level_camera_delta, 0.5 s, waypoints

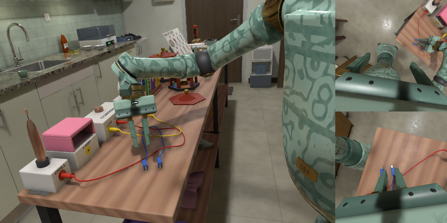R -101 327 603, 11 89 -45, -97 0 -24, 21. L -21 -31 373, 0 100 0, -14 0 99, 110. Base. Camera 406, -3 37 93, 100 9 0

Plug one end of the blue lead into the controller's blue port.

R516527501487499554500 L500500500 B500500500
